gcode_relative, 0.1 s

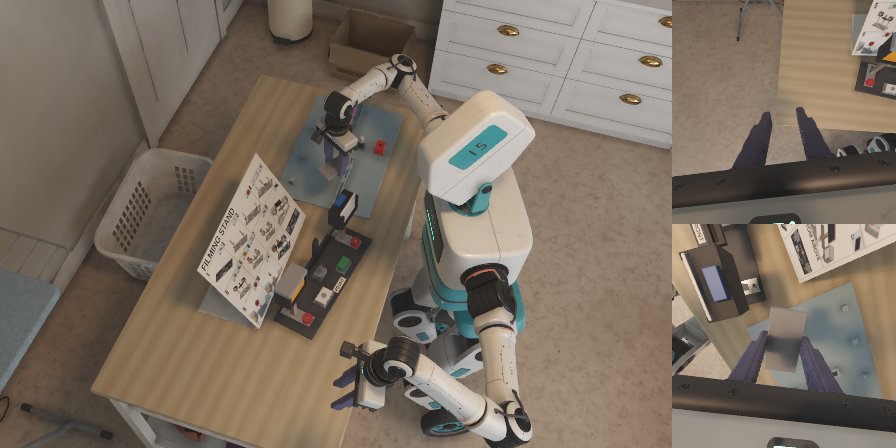R 360 -333 218, 1 0 -100, 56 -83 1, 49. L 429 428 381, 43 -8 -90, -20 -98 -1, 39. Base. Camera 507 923 1780, -7 -56 -83, -100 10 2

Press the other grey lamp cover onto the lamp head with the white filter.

T1 G91 G1 X-2.5 Y25.9 Z10.0 A0.1 B-0.2 C4.1 S39.3
